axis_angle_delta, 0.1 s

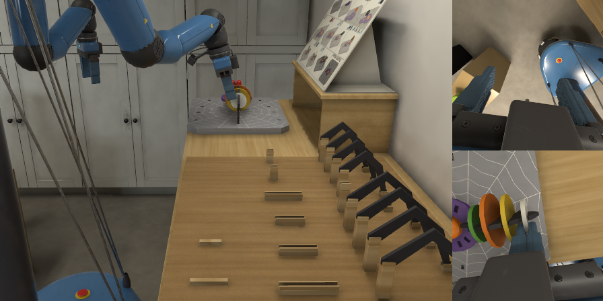R 567 -6 117, 22 -14 -96, -53 -85 0, 5. L 270 420 126, 0 1 -100, 0 -100 -1, 94. Base. Camera -154 -1081 470, 51 77 -38, 84 -55 1

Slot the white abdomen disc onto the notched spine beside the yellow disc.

right position: 0.0 0.0 -0.5; gripper: 0.0
left position: 0.0 0.0 0.0
base: 0.0 0.0 0.0
